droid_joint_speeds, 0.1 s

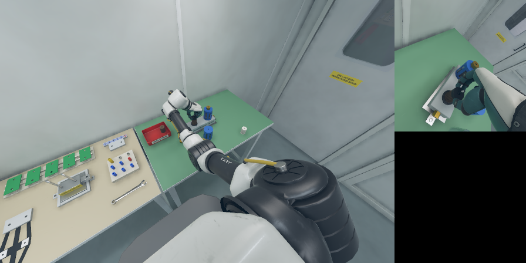R joints 41 4 57 -34 -92 79, 571 -370 116, 0 0 -100, 9 -100 0, 25, tips 15 29 124, 24 69 125, 5 68 125, -10 40 61, -21 40 55. Torso joints 453. Base. Head -34 50. Camera 56 -47 701, 53 -36 -77, -56 -83 0

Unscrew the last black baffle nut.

[-0.57, 0.32, 1.04, 1.05, 0.69, -2.06, 0.89, -0.005, -0.051, 0.026, 0.001, 0.025, 0.011, 0.005, 0.025, 0.012, 0.001, 0.005, -0.013, 0.000, 0.000, 0.000, 0.000, 0.000, 0.000, 0.00, 0.00, 0.00]
